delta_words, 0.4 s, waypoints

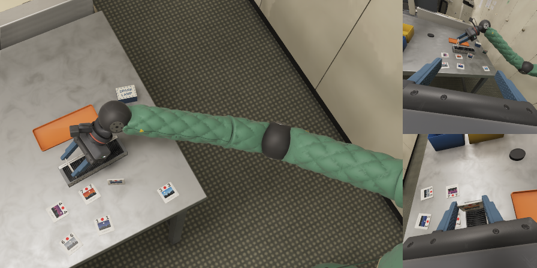R -249 1446 493, -61 66 -44, -58 0 81, 49. L -101 1290 65, -18 25 95, 97 -13 21, 110. Camera 2345, 8 92 38, 100 -8 0

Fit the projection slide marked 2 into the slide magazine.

R left 13 down 13 near 4 cw 2 close 5 L right 0 tipaway 0
